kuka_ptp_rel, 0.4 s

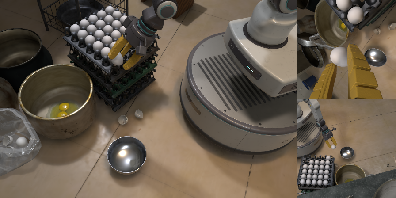R joints 12 46 119 -18 83, 554 -103 396, 54 -11 -84, -84 5 -55, 46. Torso joints 37. Camera 720 499 1012, -26 -54 -80, -93 36 6

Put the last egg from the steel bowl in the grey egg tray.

PTP_REL {A1 9.30, A2 1.55, A3 5.67, A4 -10.16, A5 -7.82}
GRIP(41.5)
